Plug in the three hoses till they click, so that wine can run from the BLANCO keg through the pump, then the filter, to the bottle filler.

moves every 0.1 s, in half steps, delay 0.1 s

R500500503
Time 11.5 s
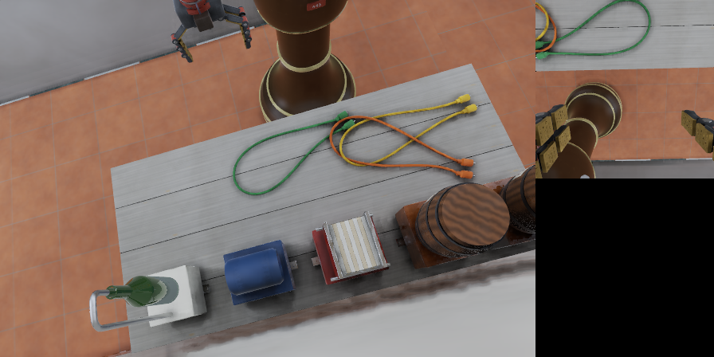C572 R445677388500600501403500475132e477540461

B502496500
B505486500
R500500500 B510472500
B516460500
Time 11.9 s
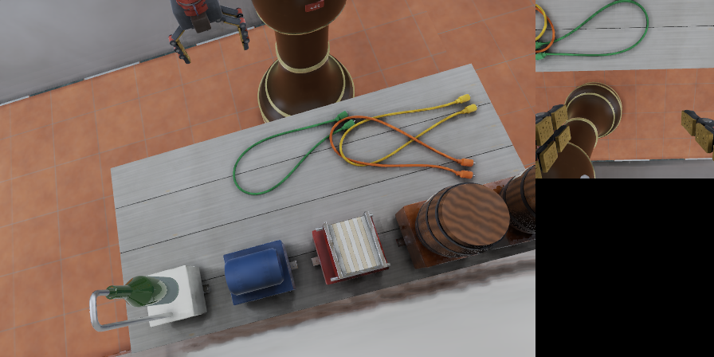C572 R441677385500600500403500475132e472540457

B520450501
B522444501
B522442501
B522444500
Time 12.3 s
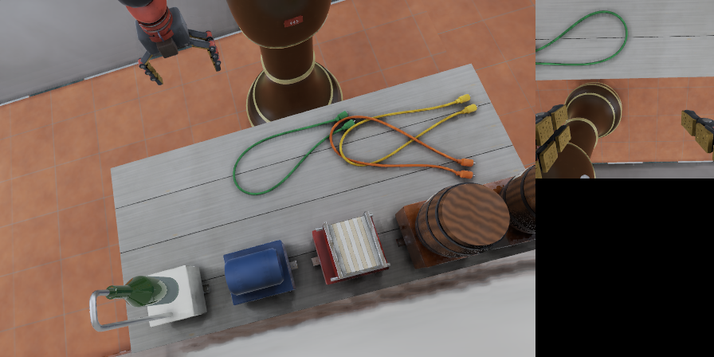C572 R421677370500600501403500475132e453540443

B519449500
B516459500
B511471500
B506486500
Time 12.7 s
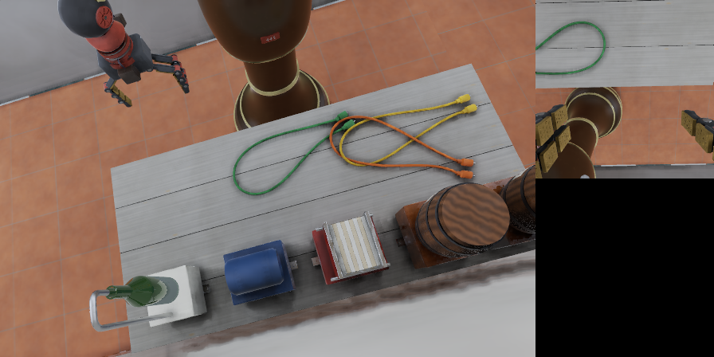C572 R406677359501600501403501475132e438540432

R505498506
hold
hold
hold
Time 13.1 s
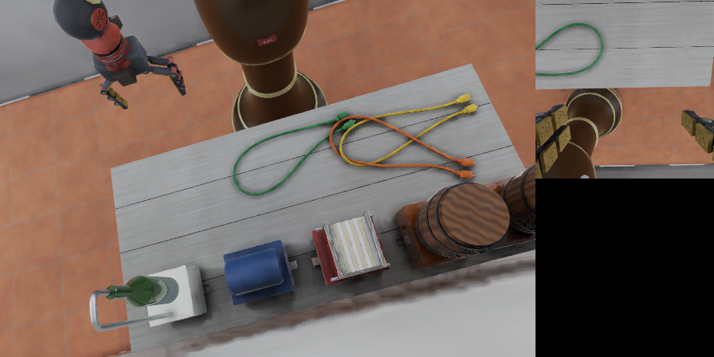C572 R406677359500600501403500475132e437540432

hold
hold
hold
R503502503
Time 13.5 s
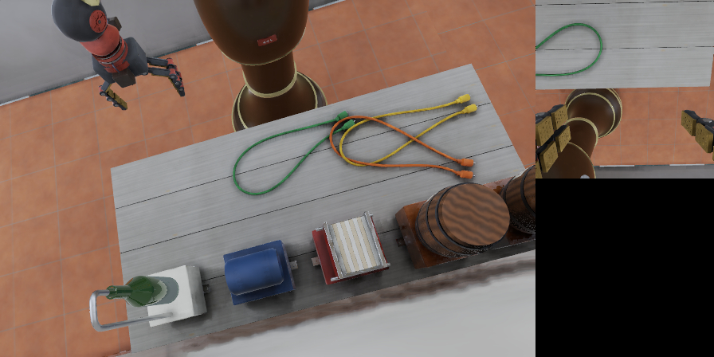C572 R406677359500600501403501475132e437540431

R500510503e500510497
R500522503e499524498
R500536503e499538498
R503548503e499546496
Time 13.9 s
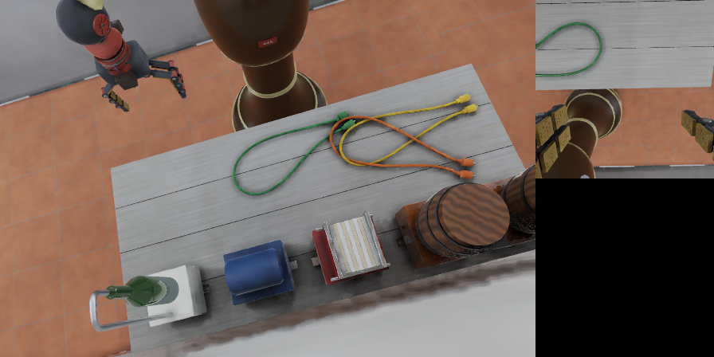C572 R405681359500600501403501475132e437544431

R503554503e498548494
R503548503e499546496
R500542503e499544498
R500540503e500544500
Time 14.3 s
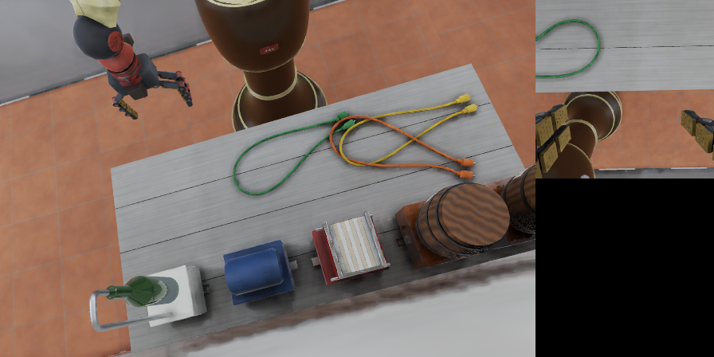C572 R406692359500600501403500475132e437554431

R500542503e500544500
R501542502e500544500
R501546502e500544497
R501544504e500544497
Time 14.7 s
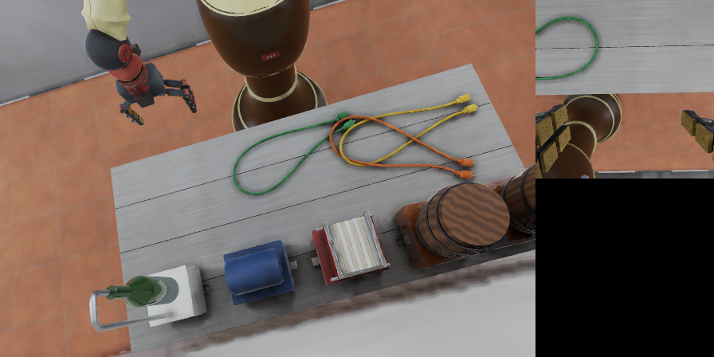C572 R406701359500600501403500475132e437563430

R501542504e500542500
R500538503e501542502
R501542502e500544500
R501540502e500544500
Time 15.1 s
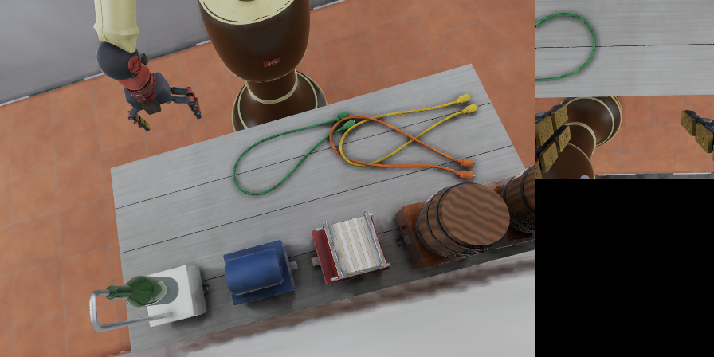C572 R405710359500600501403500475132e437571431

R503534503e503540503
R500522503e502530506
hold
hold
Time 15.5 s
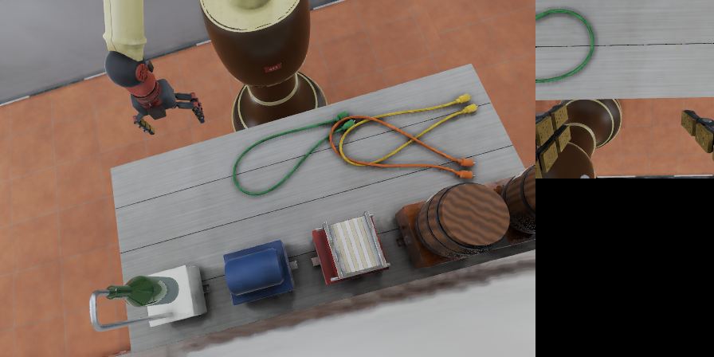C572 R406715359500600501403500475132e437578432

hold
hold
hold
R524502501500496500460
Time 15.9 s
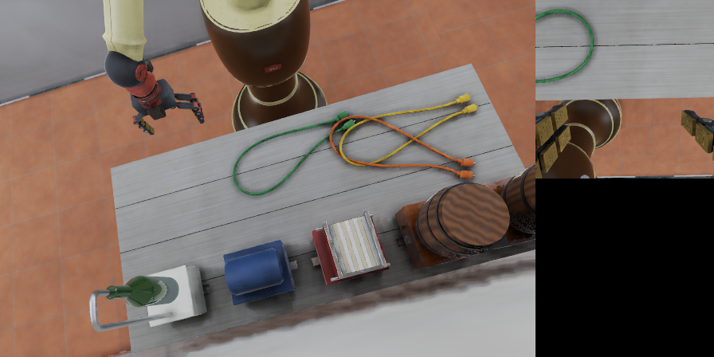C572 R405714359500600501403500475132e437577431

R550506500498492501460
R583510496497486500460
R605512495496482498500
R621512492496480498460
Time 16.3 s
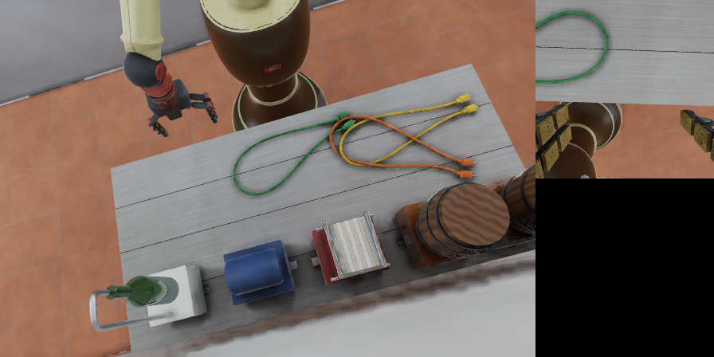C572 R420716358500600499406500466125e443577432

R628514494496480498460
R633514493495480497460
R634514495496480495460
R633514493496480495460
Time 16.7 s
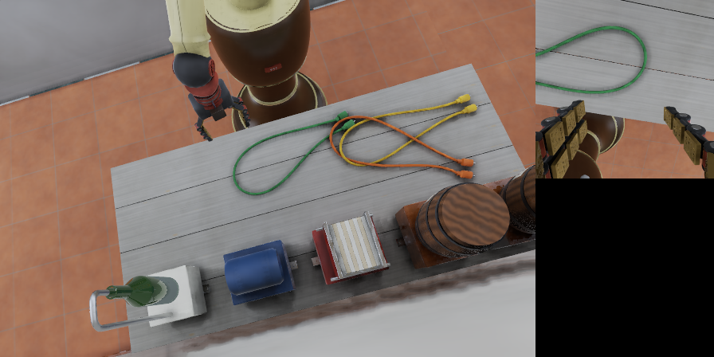C572 R447719356500600497412499453089e453576432

R631514491496480495460
R631514491498480494460
R633514493498480494460
R633516493496480493500
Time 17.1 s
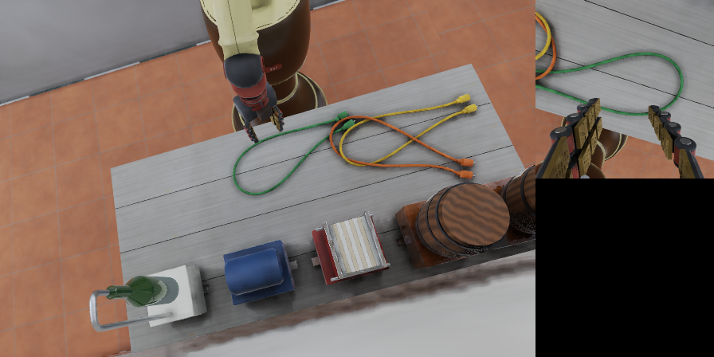C572 R474722354502600495419499441053e463578429

R633516493495480494500
R631514491496478495500
R631514491498478494500
R631514491498480494500
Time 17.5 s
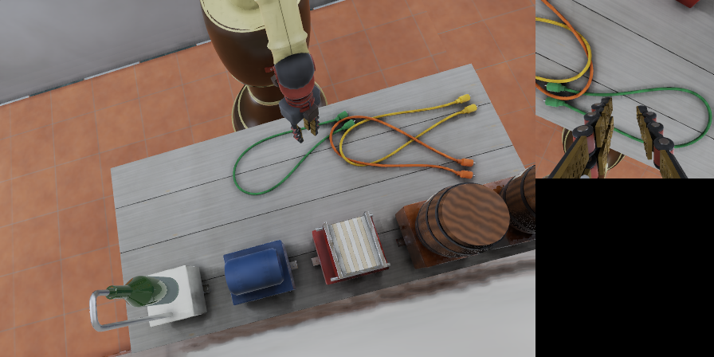C572 R501725351505600493429499430031e474582425

R631514491498480494500
R633514493498480494500
R631514491498480494500
R631514491496480493500
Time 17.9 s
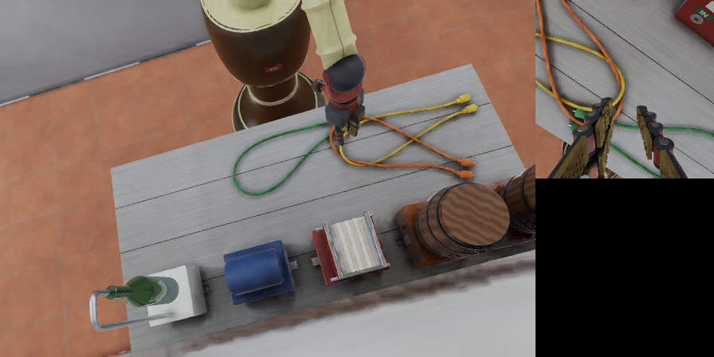C572 R528729349508599493439499421031e487587420

R631514491496478493500
R630516493498478494500
R630518490498480494500
R629522491498480494500
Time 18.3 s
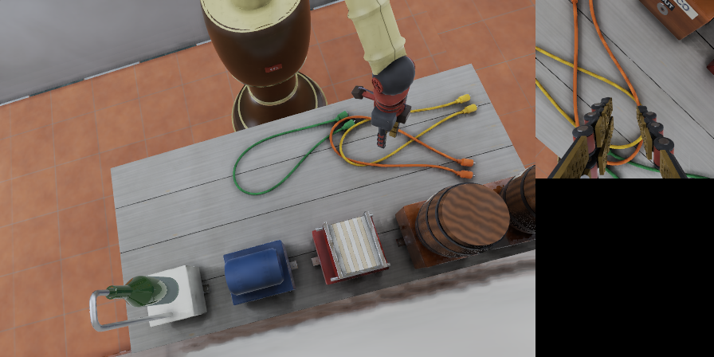C572 R555732347511599493451500413031e500595416

R629524491496480493500
R629526491496480493500
R627530490498480494500
R624536489499480493500
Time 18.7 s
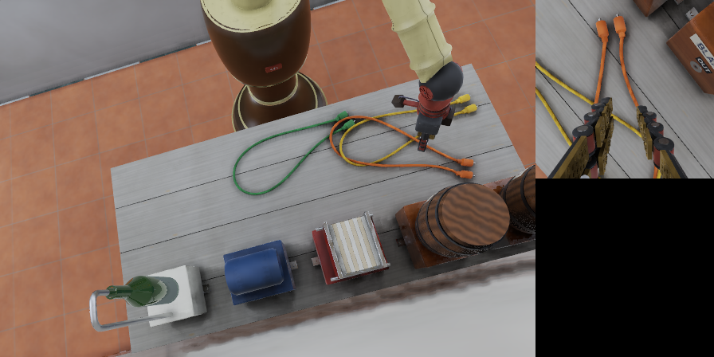C572 R582738345515599494464499407031e515608412

R620544491499480493500
R610554491498480494500
R593560492498482494500
R563556494498486494500
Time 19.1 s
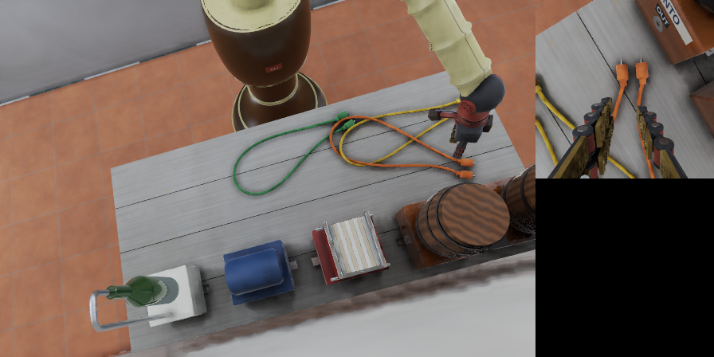C572 R605749343518598496477500403031e528626408

R533546496
R513524497
hold
hold
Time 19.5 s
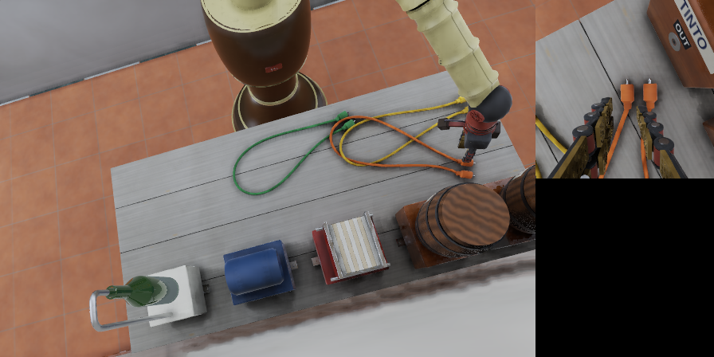C572 R610755342520598496480500402031e531632406

hold
hold
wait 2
R496498501
hold
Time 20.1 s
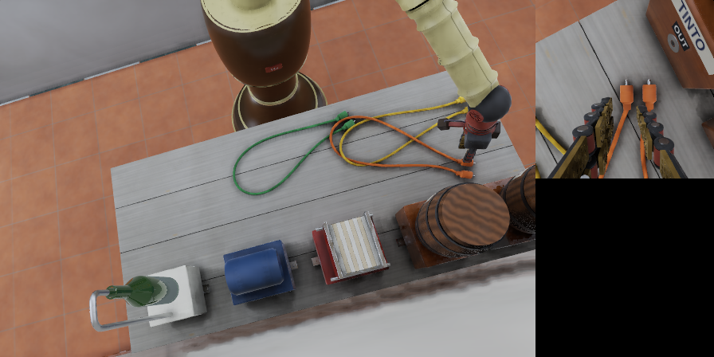C572 R610755342520598496480500402031e531632406

hold
hold
R500516500
R504532499
R507546499502502499500
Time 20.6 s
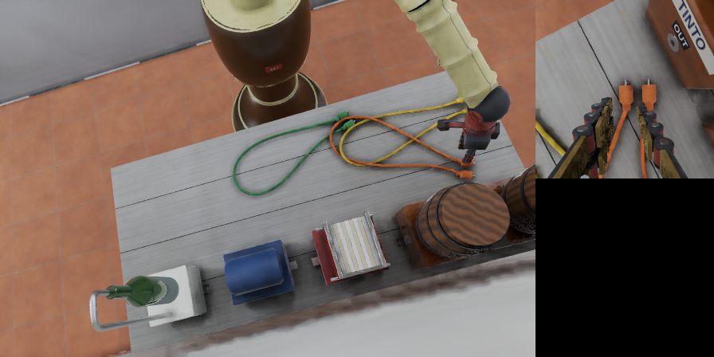C572 R610758342520598496480500402031e531635406

R507546499
R504540499
R504532499
R504526499
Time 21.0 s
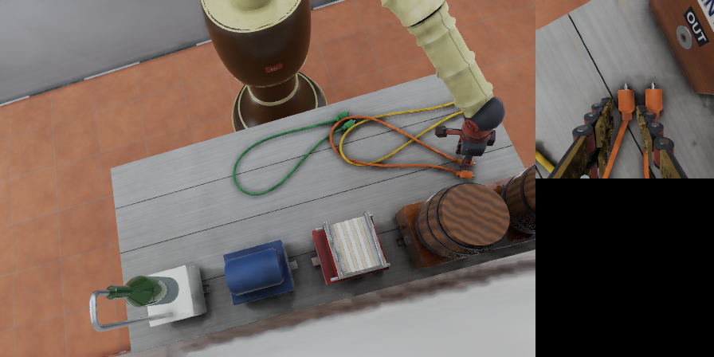C572 R612767341520598496479501402031e533642404

R501522502
R501512502
hold
hold
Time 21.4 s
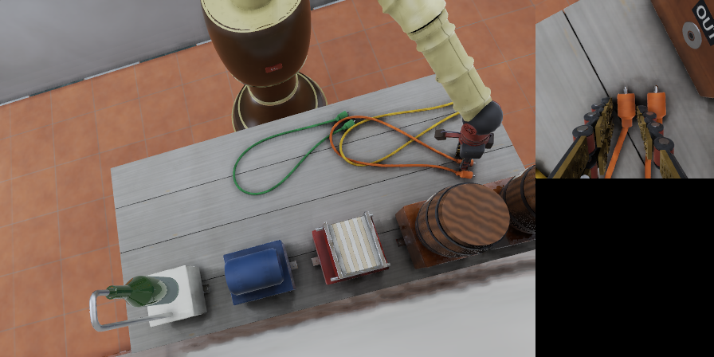C572 R613770341520598496479500402031e534644404

hold
R496498501500500500469
hold
hold
hold
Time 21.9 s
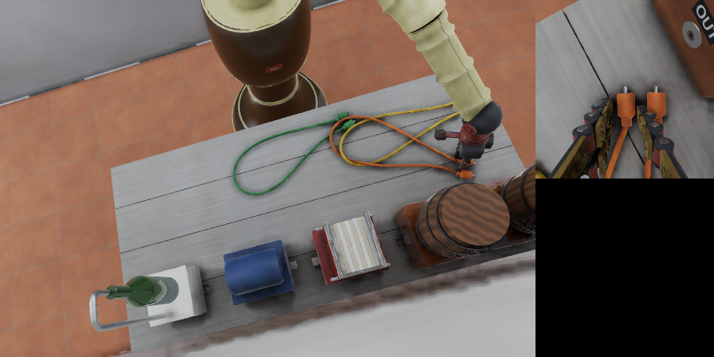C572 R612770341520598496479501402031e534644404

hold
hold
hold
hold
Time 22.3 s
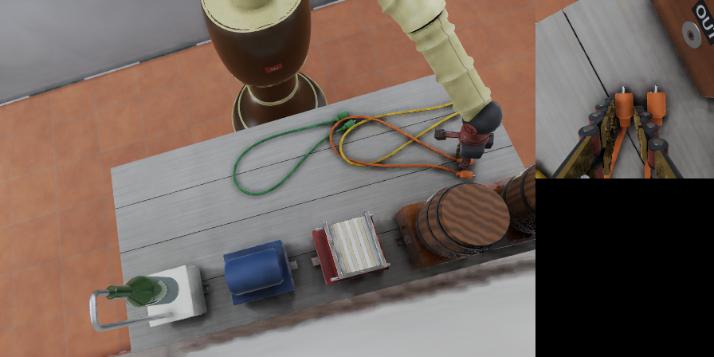C572 R612770341520598496479501402022e534644404

hold
hold
R498488501
R498468501499502498500
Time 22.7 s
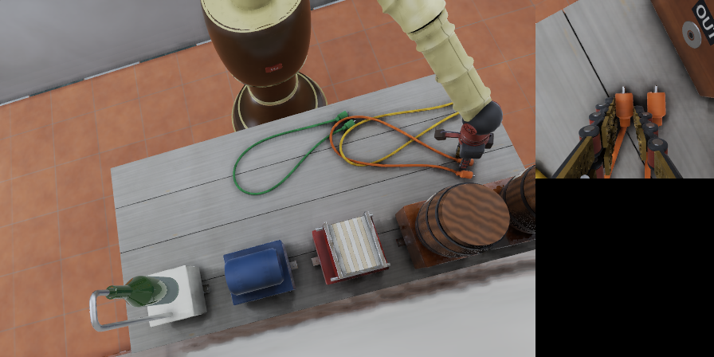C572 R612769341520598496479501402021e534644404

R490438501497506500500
R473412496498510501500
R450400490500514500500
R419406482503518500500
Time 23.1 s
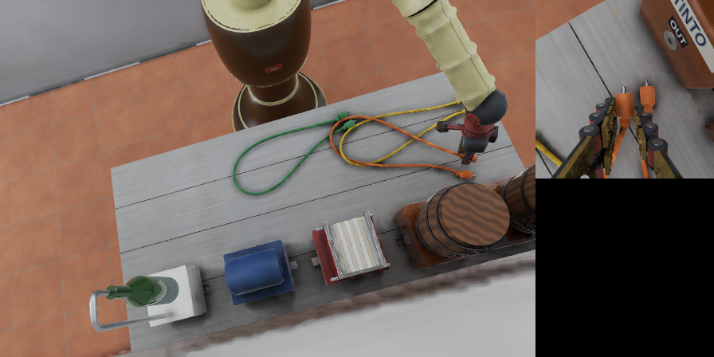C572 R608754340521598493473499404021e529630406

R394422477503520500500
R383436473501522502500
R376446474501522502500
R375450472501522502500
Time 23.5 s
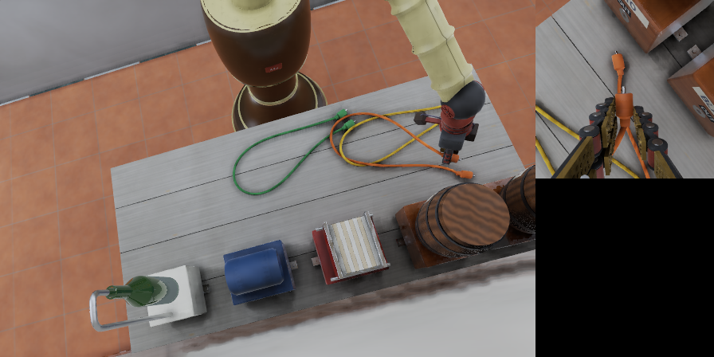C572 R585740335520598491459500409021e515613407

R373450471501522502500
R372452472500522503500
R371456470500522503500
R369460472501520502500
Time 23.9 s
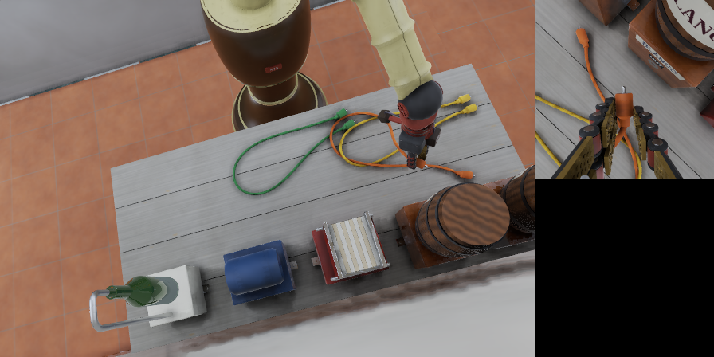C572 R560730330518598488445500416021e500601409

R368470470501520502500
R366476469501522502500
R365486470501522502500
R364492468501522502500
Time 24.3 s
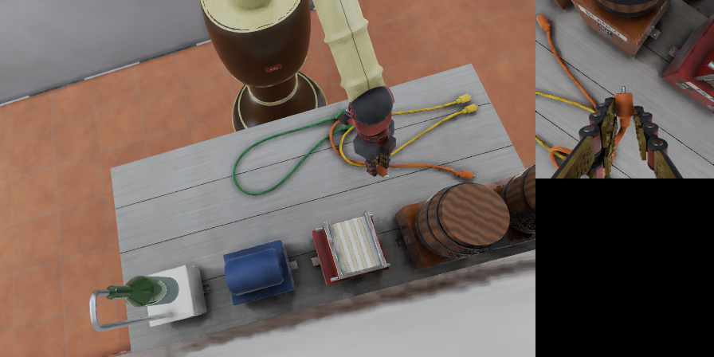C572 R533725324517598486434501425021e487594410

R362502470500522503500
R364510468500522503500
R366520471500522503500
R368526470498522501500
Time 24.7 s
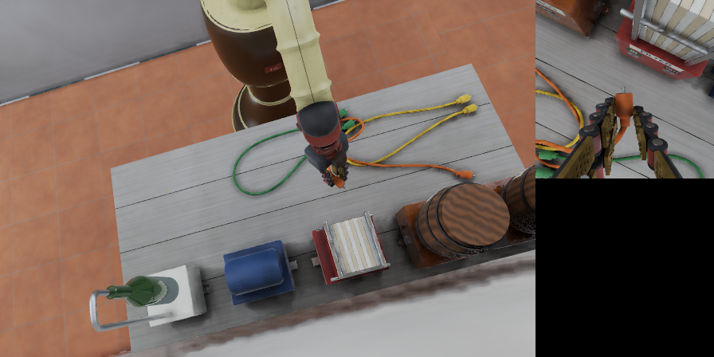C572 R506726317514598484423501436021e475593408

R371534470498522501500
R371542470500522500500
R373548471501520502500
R375552472500520503500
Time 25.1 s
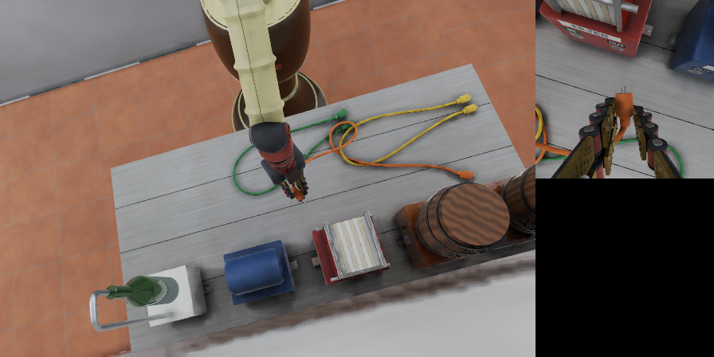C572 R480734311512598483414501448021e464598402

R377554472498522501500
R379556471498522501500
R381558464498522501500
R387562459500522503500
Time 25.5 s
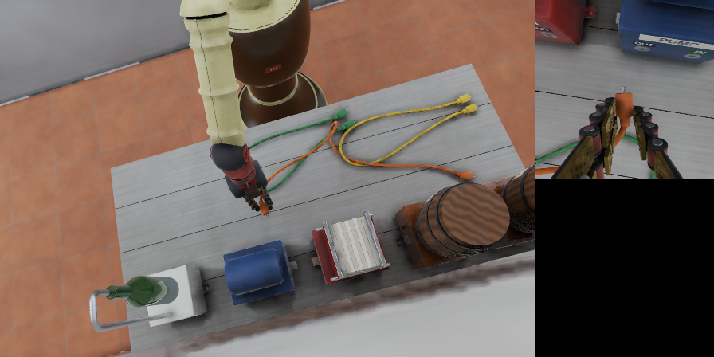C572 R455746305509598481408501462021e452606394

R400562453498522501500
R421558446498520501500
R448550447498516501500
R477536454
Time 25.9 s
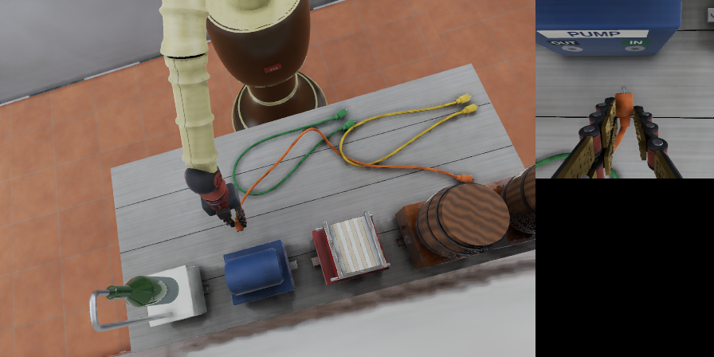C572 R438758294507598481403502475021e444619385

R496522470497504503500
R503508487
R503500497
hold
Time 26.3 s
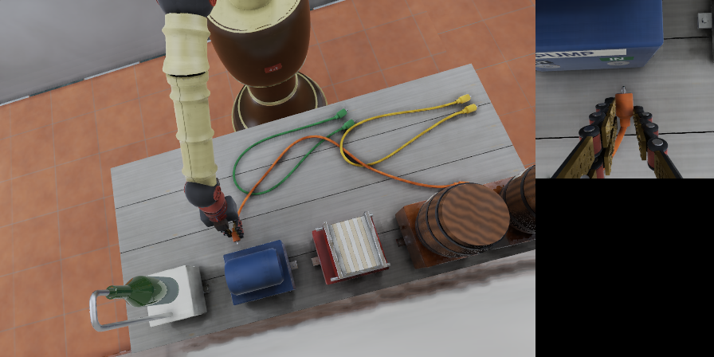C572 R437761290505598479403500477021e444623382

hold
hold
hold
R503500503
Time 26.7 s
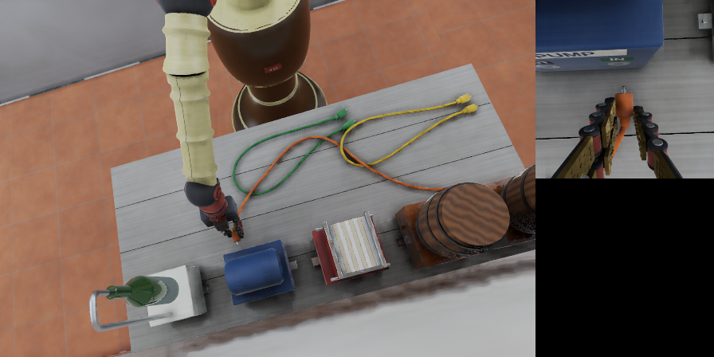C572 R437761290505598479403500477021e444623382

hold
R503498503
hold
hold
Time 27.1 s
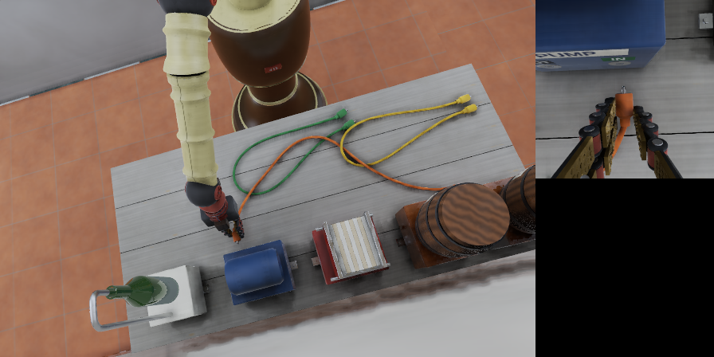C572 R438761290505598479403500477021e444623382

R507498489
R513496476
R515494469501500502500
R512496471
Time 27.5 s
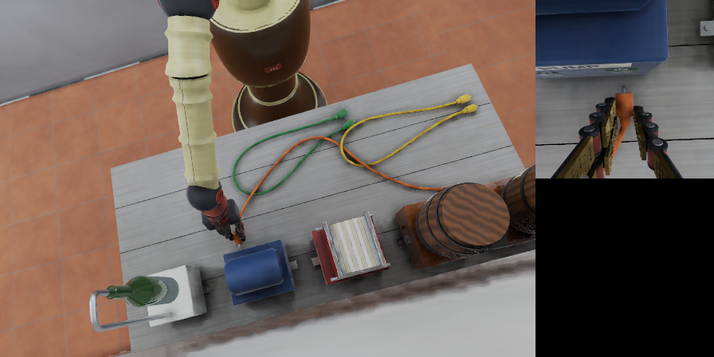C572 R439760286505598480403500477021e446625380

R508496478
R506496485496500498500
R506496485
R506494482494500500500
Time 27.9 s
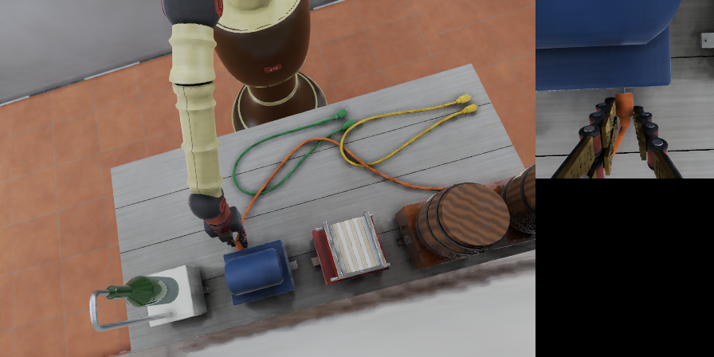C572 R440760283505598480403500477021e446628379

R508492478494500500500
R508492475493500498500
R506492476
hold
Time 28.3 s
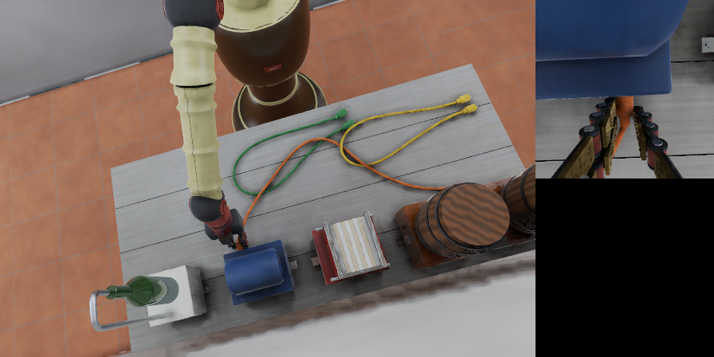C572 R441760281505598480403501477021e446629378

R504492489494500500500
R502494496497500500500
R500496503498500501500
R499498508501500502500
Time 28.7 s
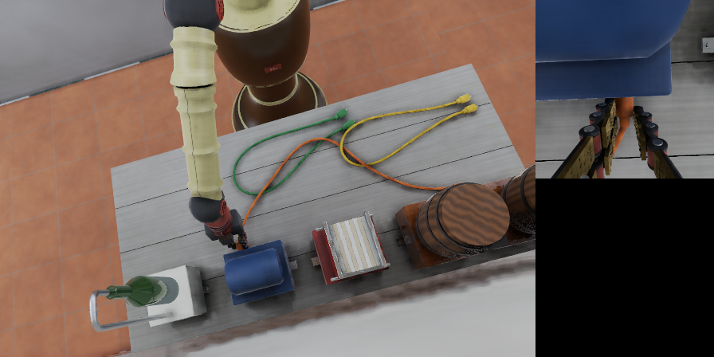C572 R441760281505598480403500477021e446629378

R499498508
hold
hold
R500498503500500500500
hold
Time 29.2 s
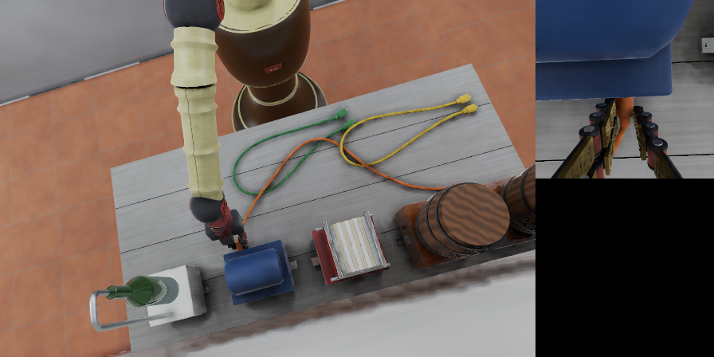C572 R441760281505598480403500477021e446629378

hold
hold
R500498503
hold
hold
hold
R500500503500500500512
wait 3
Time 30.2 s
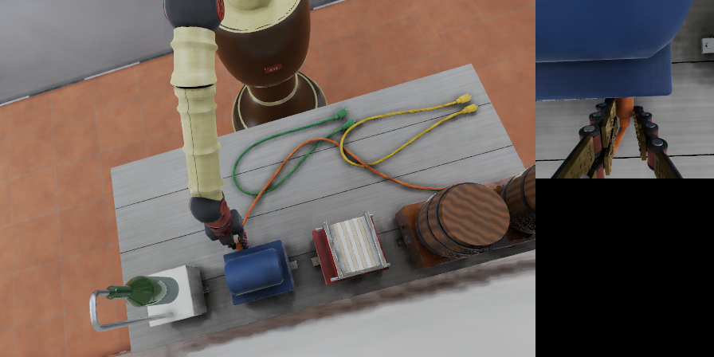C572 R441760281505598480403500476022e446629378

R501498502
hold
R501494504
R496482514
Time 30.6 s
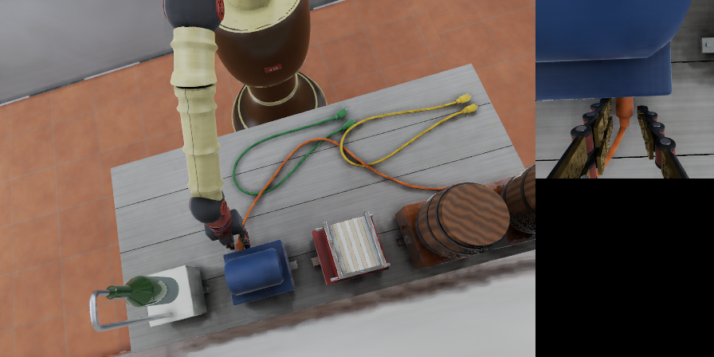C572 R441760281505598480403500477033e446629378

R499466524502500499500
R518450537
R547448544500496500500
R583458545500488500500
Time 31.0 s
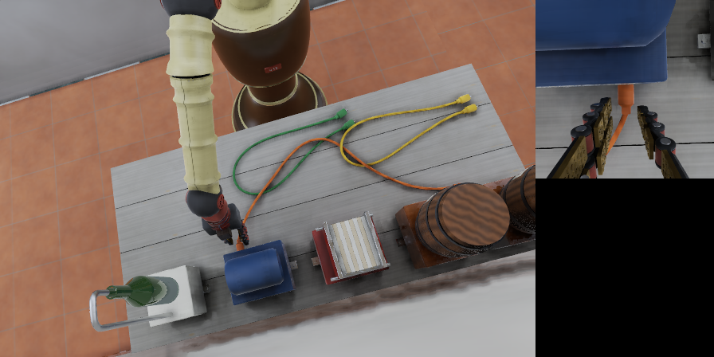C572 R443753286505598481403501476034e448619383

R610474544501480502500
R626490541503474500500
R629496538502472499500
R627500537502472499500
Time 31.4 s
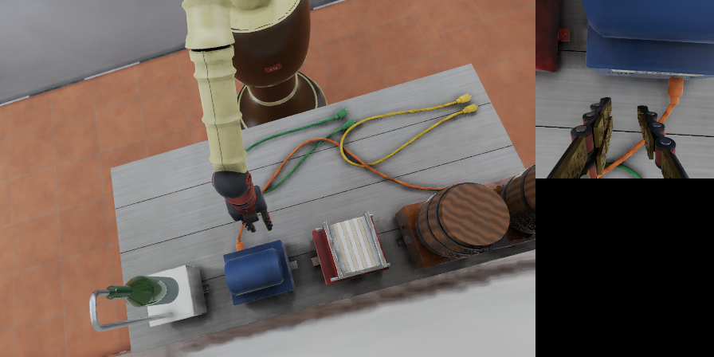C572 R465748295507598482407500462034e460612388

R627502537499472498500
R627502537499472498500
R627500537500472497500
R627502537502472499500
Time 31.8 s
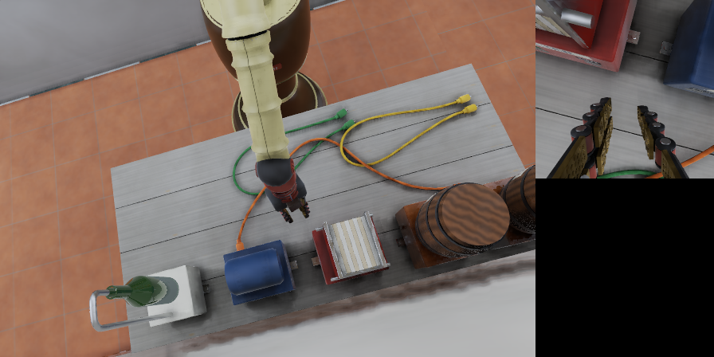C572 R492748301511598483417500445034e473611391

R627504537502472499500
R627502537502472499500
R626500535500474497500
R626500535500474497500
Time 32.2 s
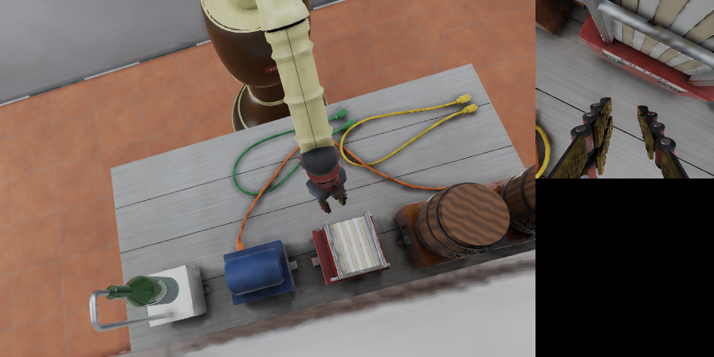C572 R518749308514598486429500429033e485612393

R626502535499472498500
R626502535499472498500
R625502536500472497500
R623500535500472497500
